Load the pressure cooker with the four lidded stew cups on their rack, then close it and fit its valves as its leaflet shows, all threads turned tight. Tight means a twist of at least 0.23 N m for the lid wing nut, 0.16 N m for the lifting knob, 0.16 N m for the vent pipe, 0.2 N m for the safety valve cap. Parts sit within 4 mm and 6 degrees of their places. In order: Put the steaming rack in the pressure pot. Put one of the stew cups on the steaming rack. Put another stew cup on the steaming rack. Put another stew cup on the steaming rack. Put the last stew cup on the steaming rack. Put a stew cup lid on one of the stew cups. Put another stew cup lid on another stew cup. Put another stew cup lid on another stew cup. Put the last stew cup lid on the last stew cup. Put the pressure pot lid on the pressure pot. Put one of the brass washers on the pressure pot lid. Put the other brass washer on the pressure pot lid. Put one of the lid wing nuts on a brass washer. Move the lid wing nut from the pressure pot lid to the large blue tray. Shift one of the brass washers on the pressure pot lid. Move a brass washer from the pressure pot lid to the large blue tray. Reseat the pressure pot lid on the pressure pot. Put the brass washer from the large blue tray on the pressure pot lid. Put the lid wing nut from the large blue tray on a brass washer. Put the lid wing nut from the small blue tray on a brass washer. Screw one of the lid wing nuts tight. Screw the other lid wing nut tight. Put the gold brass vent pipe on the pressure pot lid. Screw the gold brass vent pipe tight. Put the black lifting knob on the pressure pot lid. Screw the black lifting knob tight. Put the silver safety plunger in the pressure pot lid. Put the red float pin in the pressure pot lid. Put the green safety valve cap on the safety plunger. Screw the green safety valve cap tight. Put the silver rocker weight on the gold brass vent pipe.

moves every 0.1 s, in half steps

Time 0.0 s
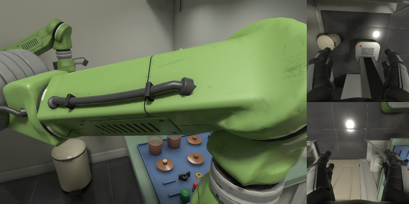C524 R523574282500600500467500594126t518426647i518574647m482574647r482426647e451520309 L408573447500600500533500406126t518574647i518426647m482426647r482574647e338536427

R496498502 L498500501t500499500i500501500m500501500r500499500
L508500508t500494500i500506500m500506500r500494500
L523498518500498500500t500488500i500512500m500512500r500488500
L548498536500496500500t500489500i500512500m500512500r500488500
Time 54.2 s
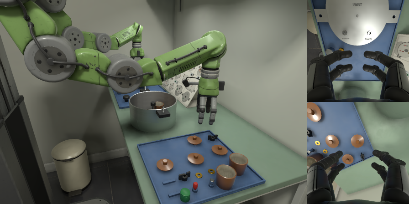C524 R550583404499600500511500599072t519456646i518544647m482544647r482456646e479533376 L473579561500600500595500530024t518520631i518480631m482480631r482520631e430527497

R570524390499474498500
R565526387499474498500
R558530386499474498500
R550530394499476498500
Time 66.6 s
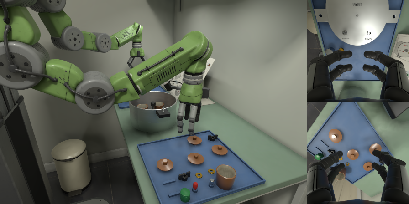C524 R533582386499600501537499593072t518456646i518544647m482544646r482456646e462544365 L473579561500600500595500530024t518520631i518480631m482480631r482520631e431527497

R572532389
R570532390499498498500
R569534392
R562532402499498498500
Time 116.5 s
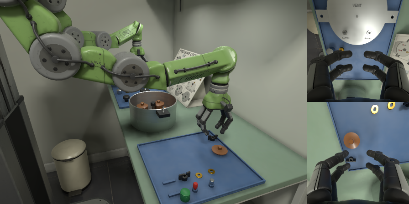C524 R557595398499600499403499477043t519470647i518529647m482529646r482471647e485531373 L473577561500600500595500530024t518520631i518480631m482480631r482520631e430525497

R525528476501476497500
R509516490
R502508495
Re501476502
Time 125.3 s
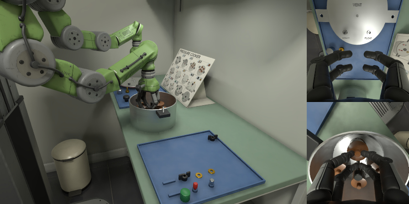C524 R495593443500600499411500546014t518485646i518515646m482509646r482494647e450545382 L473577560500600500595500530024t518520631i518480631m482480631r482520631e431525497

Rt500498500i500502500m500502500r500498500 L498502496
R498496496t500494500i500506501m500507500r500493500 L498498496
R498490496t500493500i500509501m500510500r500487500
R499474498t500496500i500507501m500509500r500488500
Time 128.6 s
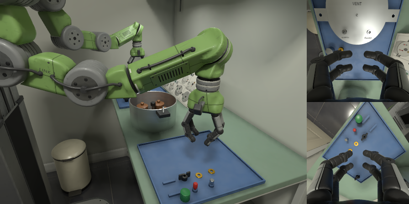C524 R536579366500600500410500544024t518480646i518520646m482520646r482480647e462534358 L473578560500600500595500530024t518520631i518480631m482480631r482520631e431526497

L497498497
B501503500
B502514500
B504529501
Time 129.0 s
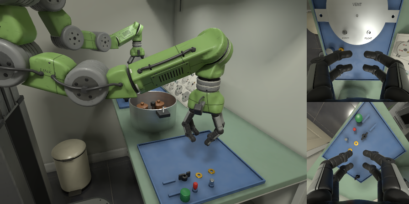C524 R537579366500600500410500544024t518480646i518520646m482520646r482480647e462534360 L473578560500600500595500530024t518520631i518480631m482480631r482520631e430526498

B506541502
B507546503
B506545502
B505536502
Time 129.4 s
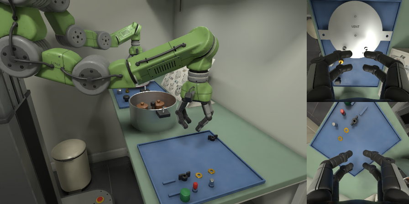C524 R533578387500600499410500543024t518480646i518520646m482520646r482480647e459534378 L469579581500600499595500531024t518520631i518480631m482480631r482520631e427526516

B503521501
hold
L504486479
hold
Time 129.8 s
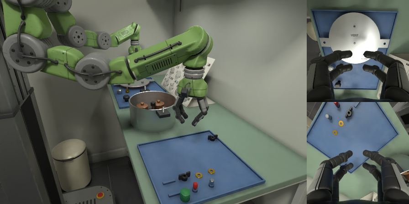C524 R532579391500600500410500543024t518480646i518520646m482520646r482480647e458534383 L468578585500600500595500531024t518520631i518480631m482480631r482520631e425526520

hold
hold
hold
hold
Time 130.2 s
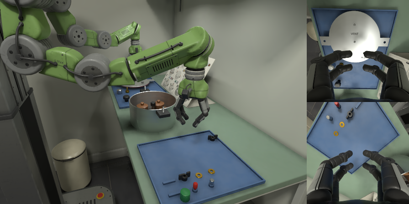C524 R533579391500600500410500543024t518480646i518520646m482520646r482480647e458534383 L468578585500600500595500531024t518520631i518480631m482480631r482520631e426526521

hold
hold
hold
L496502495
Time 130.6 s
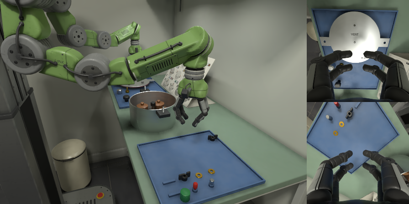C524 R532579391500600500410500543024t518480646i518520646m482520646r482480647e458534383 L468578585500600500595500531024t518520631i518480631m482480631r482520631e425526521

L492512497
L489542494
L487568490
L486582487
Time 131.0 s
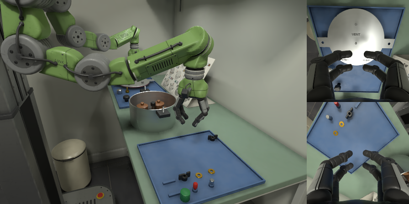C524 R532579391500600500410500543024t518480646i518520646m482520646r482480647e458534383 L466586584500600499595501531024t518520631i518480631m482480631r482520631e424530519

L486578487
L489560489
L493536494
L497516499
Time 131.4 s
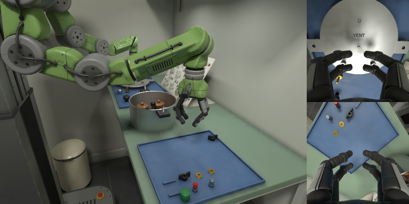C524 R532579391500600500410500543024t518480646i518520646m482520646r482480647e458534383 L464599582500600499595501531024t518520631i518480631m482480631r482520631e422535518

L499508498502500499500
L499500498
hold
hold
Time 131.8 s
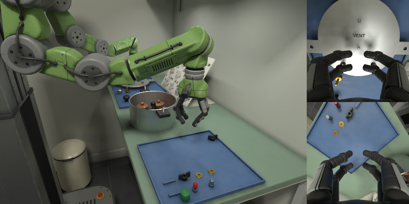C524 R532579391500600500410500543024t518480646i518520646m482520646r482480647e458534383 L464600582500600500595500531024t518520631i518480631m482480631r482520631e422536517

hold
hold
L496498500
hold
hold
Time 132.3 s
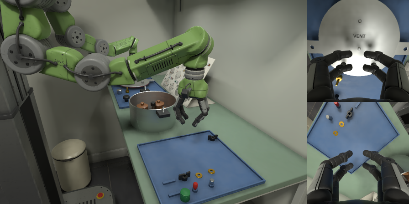C524 R532579391500600500410500543024t518480646i518520646m482520646r482480647e458534383 L464600583500600500595500531024t518520631i518480631m482480631r482520631e422536517

hold
Rt500497501i500502501m500503501r500497501
Rt500484505i500515504m500516504r500485504
Rt500467505i500534504m500535504r500465504
Rt500458500i500545500m500545500r500454499
Rt500465496i500539496m500539496r500461496
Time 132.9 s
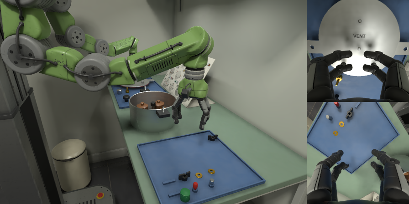C524 R532579391500600500410500543086t518449651i518550651m482551651r482449651e458534383 L464600583500600500595500531024t518520631i518480631m482480631r482520631e422536517

Rt500478495r500477495
Rt500488497
hold
hold
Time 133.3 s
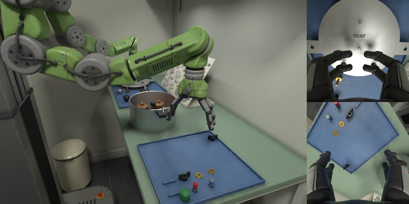C524 R532579391500600500410500543126t518426647i518573647m482573647r482427647e458534383 L464600583500600500595500531024t518520631i518480631m482480631r482520631e422536517

Rt500501500
L499502498
L501510497
L502522499
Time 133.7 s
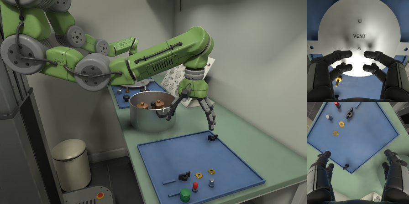C524 R532579391500600500410500543126t518426646i518573647m482574647r482426647e458534383 L464600583500600500595500531024t518520631i518480631m482480631r482520631e422536517

L502534499500498500500
L499536498
L498530496
L499518498
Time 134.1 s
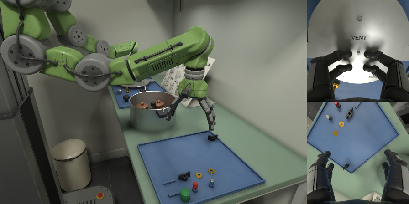C524 R533579391500600500410500543126t518426646i518573647m482574647r482426647e458534383 L464607583500600500595501532024t518520631i518480631m482480631r482520631e423537518

hold
hold
hold
hold
Lt500495500i500505500m500505500r500495500
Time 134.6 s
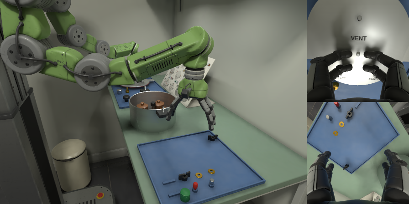C524 R532579391500600500410500543126t518426646i518573647m482574647r482426647e458534383 L464608583500600500595500532023t518520630i518480630m482480630r482520630e423537518

hold
Lt500495500i500505500
Li500505500m500505500r500496500
Lt500498501i500504501r500496501
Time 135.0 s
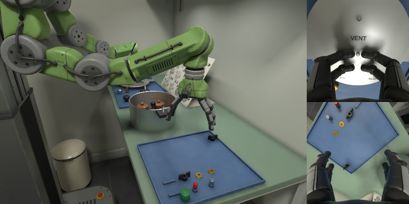C524 R532579391500600500410500543126t518426646i518573647m482574647r482426647e458534383 L465608583500600500595500532011t518514630i518487630m482486630r482514630e423537518

Lt500498501i500504501m500504501r500496501
Lt500497500i500505500m500504500r500496500
Lt500496500i500505500m500505500r500495500
Lt500496500i500499500m500505500r500495500
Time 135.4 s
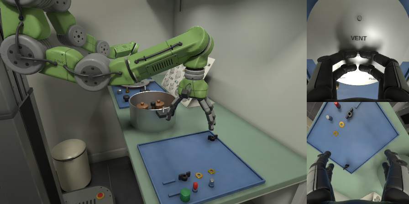C524 R532579391500600500410500543126t518426646i518573647m482574647r482426647e458534383 L464608583500600500595500532004t518511631i518490631m482491630r482509630e423537518

Lt500501500i500499500m500505500r500495500
Lt500498499i500505498m500504498r500496498
Lt500491494i500517490m500513491r500487491
Lt500484489i500525482m500521482r500479482
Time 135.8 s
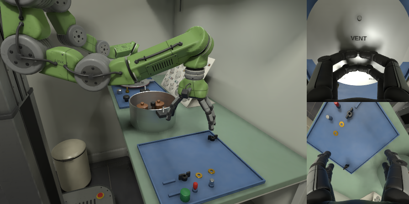C524 R532579391500600500410500543126t518426646i518573647m482574647r482426647e458534383 L464608583500600500595500532002t518509630i518491630m482494629r482506629e423537518

Lt500483487i500526479m500523480r500477480
Lt500482487i500527479m500524480r500476480
hold
Lt500483488m500523482r500477482
L497502497499500498500
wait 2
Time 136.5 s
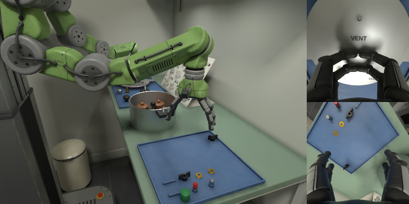C524 R532579391500600500410500543126t518426646i518573647m482574647r482426647e458534383 L464608583500600500595500532002t518509630i518491630m482495628r482505628e423537518

L498500496
L498496496
L498490496
L498484496
L499478498
